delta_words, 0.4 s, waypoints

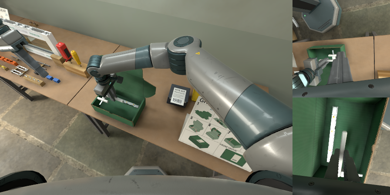R -183 638 424, 5 100 8, -39 9 -91, 11. L -418 402 384, 28 95 -12, -87 31 37, 0. Base. Head 0 56. Camera 739, 0 83 56, 100 0 0

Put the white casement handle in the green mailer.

R left 1 down 76 away 12 tipaway 1 close 11 L right 1 B500500500 E500500
